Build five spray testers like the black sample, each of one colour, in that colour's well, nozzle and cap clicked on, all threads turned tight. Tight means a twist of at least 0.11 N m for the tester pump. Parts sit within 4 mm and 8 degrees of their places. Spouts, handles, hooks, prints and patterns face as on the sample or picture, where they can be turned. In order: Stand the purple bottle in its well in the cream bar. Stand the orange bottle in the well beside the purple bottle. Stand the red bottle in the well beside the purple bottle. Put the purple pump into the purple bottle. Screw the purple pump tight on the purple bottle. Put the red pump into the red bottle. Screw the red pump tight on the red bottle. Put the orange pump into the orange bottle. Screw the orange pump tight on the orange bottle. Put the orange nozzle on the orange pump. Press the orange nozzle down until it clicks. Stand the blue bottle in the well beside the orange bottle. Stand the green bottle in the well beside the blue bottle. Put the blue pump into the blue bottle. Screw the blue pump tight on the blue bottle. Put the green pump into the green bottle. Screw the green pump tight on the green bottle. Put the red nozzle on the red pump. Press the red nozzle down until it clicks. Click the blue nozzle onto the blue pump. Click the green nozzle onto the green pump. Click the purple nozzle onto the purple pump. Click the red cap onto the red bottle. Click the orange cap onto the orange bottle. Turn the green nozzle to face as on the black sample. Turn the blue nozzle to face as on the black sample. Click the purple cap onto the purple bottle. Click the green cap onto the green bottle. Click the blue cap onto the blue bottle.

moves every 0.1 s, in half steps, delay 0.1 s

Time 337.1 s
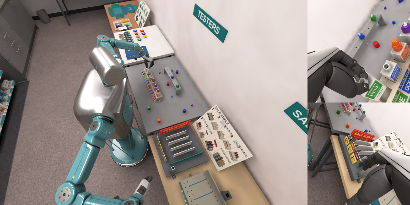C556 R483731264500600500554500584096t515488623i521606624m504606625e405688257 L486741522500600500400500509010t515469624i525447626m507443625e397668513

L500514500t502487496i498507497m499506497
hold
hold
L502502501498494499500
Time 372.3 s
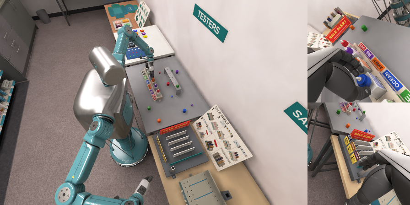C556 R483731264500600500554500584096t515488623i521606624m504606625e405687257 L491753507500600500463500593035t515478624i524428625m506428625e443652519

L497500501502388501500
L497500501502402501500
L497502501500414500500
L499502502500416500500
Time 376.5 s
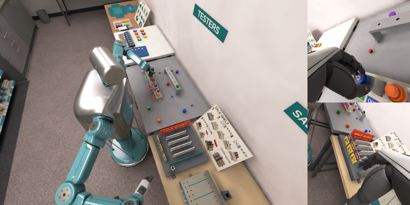C556 R483731264500600500554500584096t515488623i521606624m504606625e405688257 L490753507499600500468500405023t515473625i524434625m507435626e424684521

L500500500500536500500t500496499i500501500m499503499e461490494
L500502500498568499500t500488497i499503499m499505498e435468490
L498502499498596499500t501483495i499505498m499507497
L498502499500610500500t501486497m500506498
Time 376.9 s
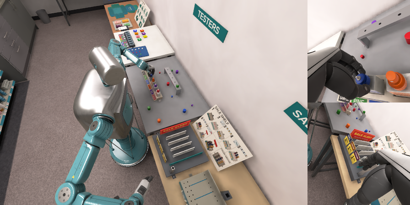C556 R483731264500600500554500584096t515488623i521606624m504606625e405688257 L490753507499600500436499424021t515472624i524436625m506437625e416680520

L498500499500610500500t501486496i499506498m500507497
L500500500498584499500t501485496i499507498
L502500501498556499500t501484495m500508497
L502500501498542499500
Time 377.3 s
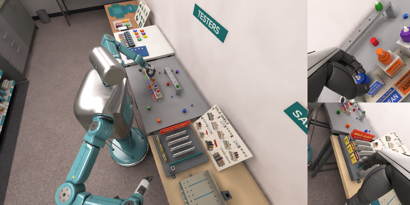C556 R483731264500600500554500584096t515488623i521606624m504606625e405688257 L490753507499600500402499481020t515471624i524435625m506437625e405669517

L500500500500540500500
L498500499500540500500
L500500500500532500500
L500500500500522500500
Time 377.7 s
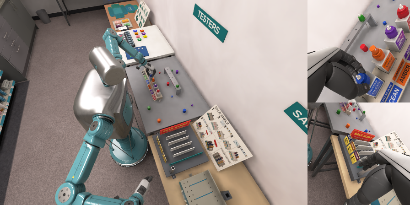C556 R483731264500600500554500584096t515488623i521606624m504606625e405688257 L490753507499600500401499511020t516471624i524435625m506437625e413658518

L500500500500516500500
L498500503500516500500i498508497
L500500500500516500500
L499502497500516500500e565464491
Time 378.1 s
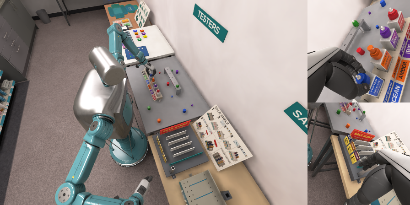C556 R483731264500600500554500584096t515488623i521606624m504606625e405688257 L490753508500600501403500524020t516470624i524435625m506437625e425647518

L499502497500516500500
L498502499499516502500
L498502499499514502500
L498500499500514500500
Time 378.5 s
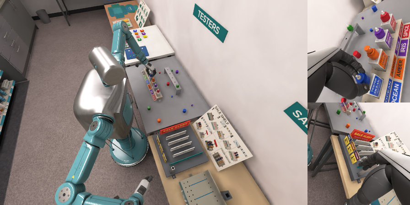C556 R483731264500600500554500584096t515488623i521606624m504606625e405688257 L491753507500600500406500535020t516470624i524435625m506437625e437641516

L500500500500516500500e515496498
L499500502500516500500
L500500500500516500500
L500500500500518500500
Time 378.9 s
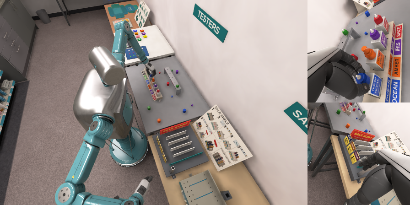C556 R483731264500600500554500584096t515488623i521606624m504606625e405687257 L490753507500600500411500545020t516470624i523435625m506437625e441640515

L500500500500544500500
L500500500500578500500e560508491
L500502500499600502500
L498500499499608502500
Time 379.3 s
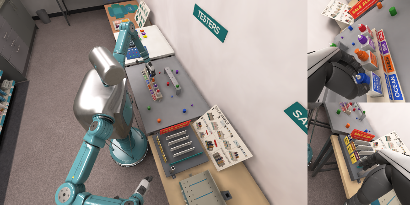C556 R483731264500600500554500584096t515488623i521606624m504606625e405688257 L491753507500600500437500578019t516470624i523435625m506437625e450641514

L498500499499612502500
L498500499500612500500t500485496
L499500502500610500500e567518476
L500500500500604500500
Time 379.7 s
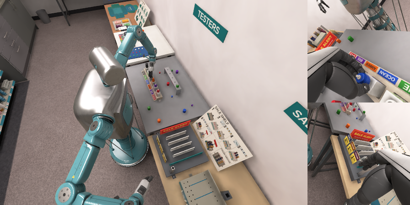C556 R483731264500600500554500584096t515488623i521606624m504606625e405688257 L490753507500600500514500599020t515471624i523435625m506437625e464646511

L501500498499580502500
L500500500500548500500
L497500501500522500500
L498500499500508500500
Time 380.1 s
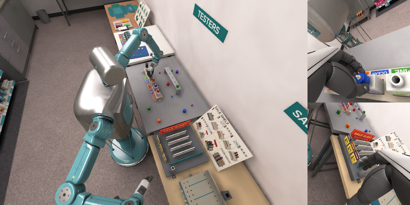C556 R483731264500600500554500584096t515488623i521606624m504606625e405688257 L491754507500600500560500580020t515471624i523435625m506437625e474648506

hold
hold
Li499508498m500506498
L500500500500496500500t500493498i500504499m500503499
L500500500500494500500t500501500i500499500m500501500
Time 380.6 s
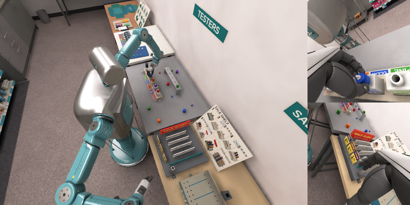C556 R483731264500600500554500584096t515488623i521606624m504606625e405688257 L491754507500600500562500579020t515471624i523435625m506437625e474648506

L500500500500492500500m500499500
L500500500500488500500t500501500i500498500m500498500
L500500500500470500500t500501500i500498500m500498500
L499500502500448500500t500503500i500496500m500497500
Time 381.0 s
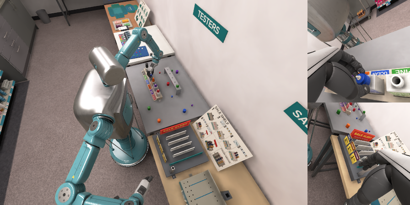C556 R483731264500600500554500584096t515488623i521606624m504606625e405688257 L491754507500600500557500582023t515473624i524434625m506435625e473648507

L499500502500420500500t500506500i500494500m500494500e456492522
L500500500500396500500t501505500i500496500m500494500
L500500500500384500500
L500500500500382500500
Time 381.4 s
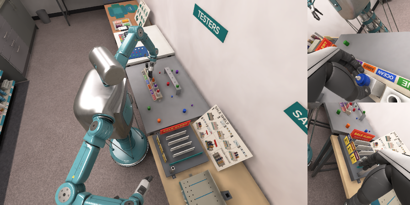C556 R483731264500600500554500584096t515488623i521606624m504606625e405688257 L491753507500600500505500600034t515478624i524429625m506430625e464646511

L500500500500384500500
L500500500500390500500
L498500499500420500500
L499500502503454499500
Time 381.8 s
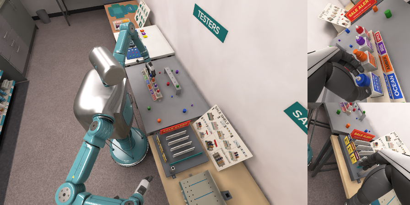C556 R483731264500600500554500584096t515488623i521606624m504606625e405688257 L491754507500600500428500569035t515478624i524428625m506428625e448642515

L501500503503472499500
L502498501500476500500e477500502
L500498500500476500500
L500500500501476498500e471506505
